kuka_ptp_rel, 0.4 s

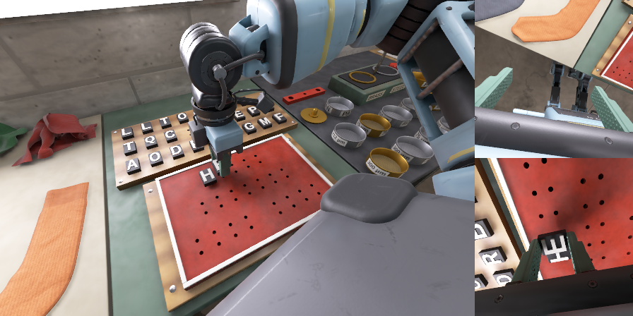R joints 151 44 -109 120 -74 81 -7, 445 -181 864, 0 0 -100, -98 19 0, 37. L joints 169 43 -83 103 -47 115 -108, 378 210 1134, 0 0 -100, 0 -100 0, 110. Torso joints 272. Base. Head -38 48. Camera 216 -48 1171, 53 -41 -74, -61 -79 0

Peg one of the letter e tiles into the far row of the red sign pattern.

R: PTP_REL {A1 -1.33, A2 0.06, A3 -0.63, A4 0.30, A5 -1.65, A6 -0.98, A7 0.32}
R: GRIP(26.9)
